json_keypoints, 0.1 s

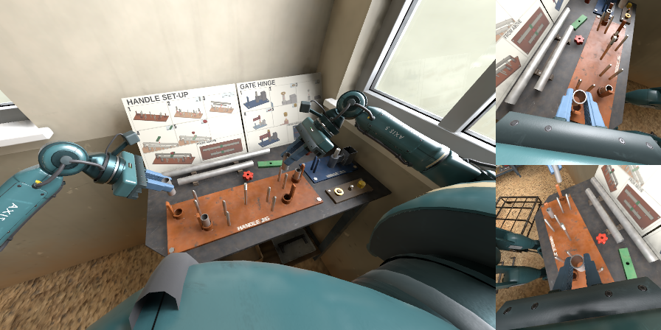R 425 -274 176, 14 65 -75, 98 -20 1, 21. L 469 76 153, 10 -64 -76, -99 -14 -1, 21. Base. Head -20 45. Camera 106 -29 528, 67 -25 -70, -35 -94 0
{"right": {"points": [408.7, -352.1, 265.8, 405.1, -270.3, 175.7, 445.1, -278.4, 176.0]}, "left": {"points": [457.6, 152.9, 244.1, 449.0, 73.3, 152.4, 489.4, 79.1, 152.7]}, "base": [0.0, 0.0, 0.000], "head": [-0.357, 0.781]}

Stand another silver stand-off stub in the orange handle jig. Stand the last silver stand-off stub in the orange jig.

{"right": {"points": [388.0, -341.0, 241.2, 383.9, -260.8, 151.4, 403.9, -262.1, 151.6]}, "left": {"points": [454.8, 145.0, 222.1, 447.6, 67.4, 130.3, 468.0, 68.2, 130.3]}, "base": [-0.1, 0.0, 0.000], "head": [-0.356, 0.781]}
